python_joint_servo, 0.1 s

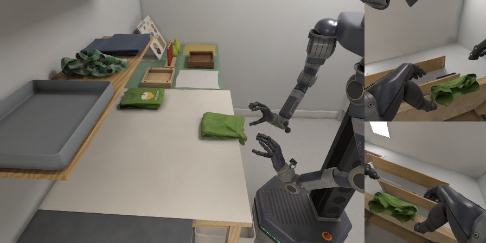R joints -73 -35 18 75 34 84 -15, 352 -120 800, 90 42 -6, 5 2 100, 79, tips 15 0 124, 21 94 126, 4 94 125, -12 95 122, -28 95 107. L joints -75 -23 24 61 25 93 -9, 355 87 789, 88 -46 10, 8 -5 -100, 81, tips 15 1 125, 21 -95 126, 4 -96 125, -12 -97 122, -28 -98 106. Torso joints 522. Base. Camera 597 949 1505, 9 -81 -57, -99 -10 -2
right.servo_j([-1.280, -0.605, 0.314, 1.310, 0.586, 1.458, -0.257])
right.gripper.move(0.079)
right.move_thumb(0.015, 0.000, 0.124)
right.move_index(0.021, 0.094, 0.126)
right.move_middle(0.004, 0.094, 0.125)
right.move_ring(-0.012, 0.095, 0.122)
right.move_little(-0.028, 0.095, 0.107)
left.servo_j([-1.311, -0.395, 0.413, 1.056, 0.432, 1.625, -0.161])
left.gripper.move(0.081)
left.move_thumb(0.015, 0.001, 0.125)
left.move_index(0.021, -0.095, 0.126)
left.move_middle(0.004, -0.096, 0.125)
left.move_ring(-0.012, -0.097, 0.122)
left.move_little(-0.028, -0.098, 0.106)
torso.move(0.522)
base.move(0.000, 0.000, 0.000)

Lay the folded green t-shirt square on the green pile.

right.servo_j([-1.348, -0.513, 0.416, 1.152, 0.516, 1.576, -0.170])
right.gripper.move(0.078)
right.move_thumb(0.015, 0.001, 0.124)
right.move_index(0.021, 0.093, 0.126)
right.move_ring(-0.012, 0.094, 0.122)
right.move_little(-0.028, 0.094, 0.107)
left.servo_j([-1.354, -0.332, 0.516, 0.947, 0.370, 1.697, -0.093])
left.gripper.move(0.084)
left.move_thumb(0.015, 0.002, 0.125)
left.move_index(0.021, -0.096, 0.125)
left.move_middle(0.004, -0.097, 0.125)
